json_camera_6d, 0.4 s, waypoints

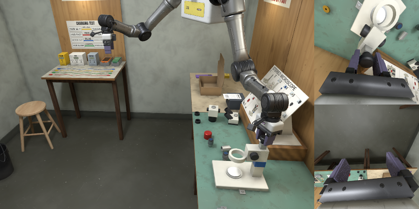R -303 -351 1433, 2 88 48, -3 -48 88, 94. L 441 142 925, 2 87 49, -31 -46 83, 35. Base. Camera 1587, -3 -87 -49
{"right": {"position": [-0.303, -0.351, 1.433], "rotation": [-1.000, 0.028, -0.013, -0.025, -0.479, 0.878], "gripper": 0.094}, "left": {"position": [0.441, 0.142, 0.925], "rotation": [-0.950, 0.171, -0.260, -0.311, -0.461, 0.831], "gripper": 0.035}, "base": [0.000, 0.000, 0.000]}

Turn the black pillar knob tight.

{"right": {"position": [-0.303, -0.350, 1.432], "rotation": [-0.999, 0.029, -0.013, -0.026, -0.479, 0.878], "gripper": 0.094}, "left": {"position": [0.442, 0.142, 0.924], "rotation": [-1.000, 0.029, 0.002, -0.012, -0.487, 0.873], "gripper": 0.032}, "base": [0.000, 0.000, 0.000]}
